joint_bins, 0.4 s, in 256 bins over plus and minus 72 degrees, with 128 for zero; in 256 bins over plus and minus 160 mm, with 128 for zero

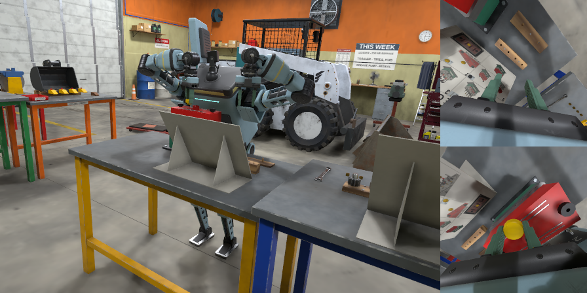R joints 150 10 -82 101 120 -96 124, 367 25 1070, 1 -1 -100, -49 -87 0, 38. L joints 165 70 -96 114 119 -115 -101, 379 365 1097, 0 1 -100, -50 87 0, 50. Torso joints 338. Base. Camera 1580 1002 1269, -81 -52 -27, -55 83 6

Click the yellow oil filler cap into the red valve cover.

129 128 128 129 128 128 129 65 129 129 128 129 129 128 129 115 128 107 128 128
